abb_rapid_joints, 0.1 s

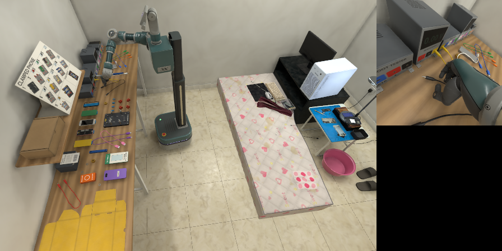R joints 90 31 -122 97 -125 85 -23, 570 -174 34, 22 4 -98, 26 -97 1, 8, tips 17 30 107, 18 64 108, 6 43 74, -10 40 66, -21 39 60. Torso joints 701. Base. Camera 194 1417 1305, -15 -58 -80, -96 27 -1
MoveAbsJ [90.1,30.9,-122.2,96.9,-125.4,85.1,-23.1], vmax, fine, tool0;
g_MoveTo 8.3;
Set_thumb [17.0,30.1,106.7];
Set_index [17.8,63.6,107.8];
Set_middle [6.3,43.2,73.9];
Set_ring [-9.9,40.4,65.8];
Set_little [-21.1,39.1,59.8];
Set_torso [700.7];
Set_base [0.0,0.0,0.0];

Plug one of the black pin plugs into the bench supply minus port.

MoveAbsJ [90.0,31.0,-122.3,96.7,-125.8,84.5,-23.7], vmax, fine, tool0;
g_MoveTo 8.4;
Set_thumb [17.0,30.0,106.6];
Set_index [17.7,63.1,107.7];
Set_middle [6.2,43.1,74.0];
Set_ring [-10.0,40.4,65.4];
Set_little [-20.9,39.0,59.8];
Set_base [0.0,0.1,0.0];
